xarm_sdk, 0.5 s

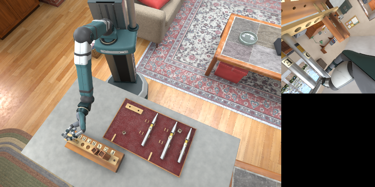R 811 -86 271, 74 -65 14, 65 75 5, 6, tips 14 31 124, 15 61 126, 6 44 66. Base. Camera 975 362 1154, -44 -8 -89, -8 100 -5
arm.set_servo_cartesian([810.6, -86.0, 270.8, 19.8, 81.6, -21.4])
arm.set_gripper_position(57)
arm.move_thumb(14.4, 31.4, 124.0)
arm.move_index(15.4, 61.2, 125.6)
arm.move_middle(6.1, 44.4, 66.3)
base.move(0.0, 0.0, 0.0)

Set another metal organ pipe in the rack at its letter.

arm.set_servo_cartesian([809.6, -86.0, 259.5, 17.5, 81.2, -23.6])
arm.set_gripper_position(0)
arm.move_thumb(14.5, 35.6, 123.0)
arm.move_index(15.6, 56.4, 124.2)
arm.move_middle(6.0, 44.6, 66.5)
base.move(0.1, 0.0, 0.0)
